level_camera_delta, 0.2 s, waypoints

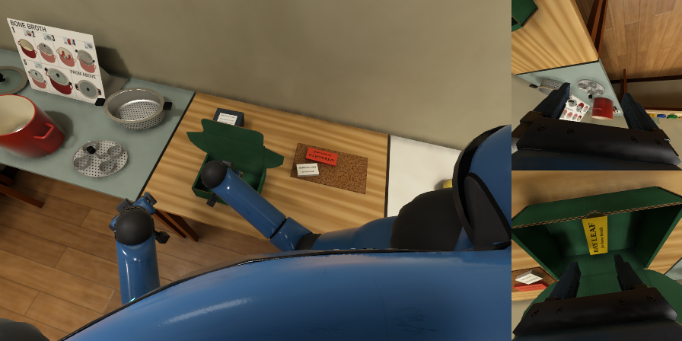R -89 784 385, 9 90 43, -98 -1 22, 63. L -358 687 230, -46 77 45, -70 0 -72, 94. Base. Camera 895, 0 89 46, 100 0 0

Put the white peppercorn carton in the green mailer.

R536478482494476502500 L501500500 B500500500
